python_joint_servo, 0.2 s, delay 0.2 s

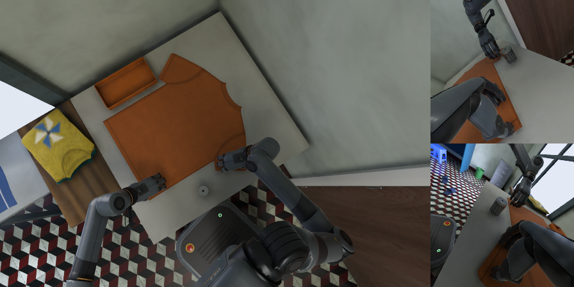R joints -41 25 11 130 62 -72 -61, 275 -321 798, -1 1 -100, 60 80 1, 46, tips 17 15 124, 26 78 125, 6 78 125, -15 79 121. L joints 45 33 -69 77 -86 52 111, 430 -44 797, 0 0 -100, 24 97 0, 46, tips 17 -15 124, 26 -78 125, 6 -78 124, -15 -79 121. Torso joints 706. Base. Camera 269 -220 2049, 9 -9 -99, -73 -69 0
right.servo_j([-0.718, 0.429, 0.189, 2.274, 1.090, -1.257, -1.070])
right.gripper.move(0.046)
right.move_thumb(0.017, 0.015, 0.124)
right.move_index(0.026, 0.078, 0.125)
right.move_middle(0.006, 0.078, 0.125)
right.move_ring(-0.015, 0.079, 0.121)
left.servo_j([0.782, 0.576, -1.211, 1.344, -1.508, 0.909, 1.937])
left.gripper.move(0.046)
left.move_thumb(0.017, -0.015, 0.124)
left.move_index(0.026, -0.078, 0.125)
left.move_middle(0.006, -0.078, 0.124)
left.move_ring(-0.015, -0.079, 0.121)
torso.move(0.706)
base.move(0.000, 0.000, 0.000)

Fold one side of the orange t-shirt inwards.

right.servo_j([-0.716, 0.429, 0.187, 2.268, 1.089, -1.255, -1.072])
right.gripper.move(0.041)
right.move_thumb(0.017, 0.019, 0.124)
right.move_index(0.026, 0.075, 0.125)
right.move_middle(0.006, 0.075, 0.125)
right.move_ring(-0.015, 0.075, 0.121)
left.servo_j([0.780, 0.570, -1.213, 1.334, -1.509, 0.908, 1.933])
left.gripper.move(0.042)
left.move_thumb(0.017, -0.019, 0.124)
left.move_index(0.026, -0.075, 0.125)
left.move_middle(0.006, -0.075, 0.125)
left.move_ring(-0.015, -0.075, 0.121)
